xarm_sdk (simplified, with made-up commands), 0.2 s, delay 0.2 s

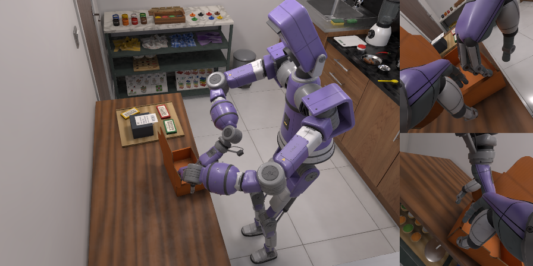R 425 83 929, 12 4 -99, 95 28 13, 36, tips 15 19 125, 21 67 124, 4 74 125, -13 75 121. L 509 110 910, 0 0 -100, -15 99 0, 60, tips 15 -9 125, 21 -84 125, 4 -84 125, -13 -85 121. Base. Camera 668 978 2030, -17 -72 -67, -98 20 2
right.set_servo_cartesian([425.3, 83.5, 928.9, 172.6, -0.1, 106.3])
right.set_gripper_position(321)
right.move_thumb(14.6, 19.3, 124.6)
right.move_index(21.0, 66.9, 124.4)
right.move_middle(3.8, 74.1, 125.1)
right.move_ring(-12.7, 75.3, 121.4)
left.set_servo_cartesian([508.6, 109.8, 909.9, -179.9, 0.1, -171.3])
left.set_gripper_position(530)
left.move_thumb(14.5, -9.5, 124.6)
left.move_index(20.7, -84.5, 125.5)
left.move_middle(3.9, -84.2, 125.1)
left.move_ring(-12.5, -85.2, 121.1)
base.move(0.0, 0.0, 0.0)

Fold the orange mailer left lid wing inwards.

right.set_servo_cartesian([437.8, 54.2, 947.3, 176.2, 0.4, 115.1])
right.set_gripper_position(352)
right.move_thumb(14.7, 19.2, 124.6)
right.move_index(21.1, 74.2, 125.1)
right.move_middle(3.8, 74.3, 125.2)
left.set_servo_cartesian([494.5, 120.4, 952.4, -179.3, -3.6, -158.1])
left.move_thumb(14.6, -9.8, 124.1)
left.move_index(20.4, -84.6, 125.2)
left.move_middle(3.9, -84.1, 125.1)
left.move_ring(-12.6, -85.5, 121.1)
base.move(0.1, 0.1, 0.0)
